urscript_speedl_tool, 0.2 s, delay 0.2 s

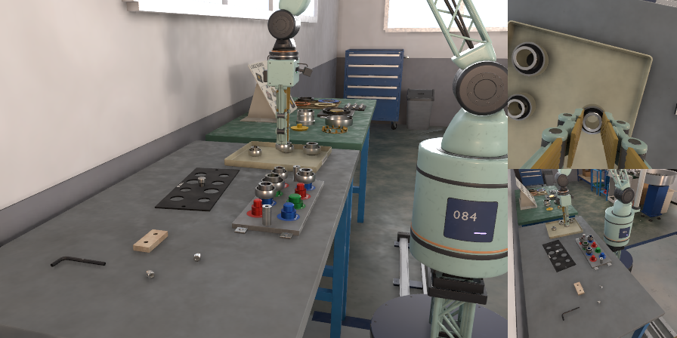R 89 324 1457, 0 100 2, -23 2 -97, 28. Base. Camera 1218, 0 29 96, 100 1 0

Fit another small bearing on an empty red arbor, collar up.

speedl(in_tool([0.066, 0.207, -0.047, 0.00, 0.00, 0.00]), a=5)
rq_move(255)
set_base([0.000, 0.000, 0.00])
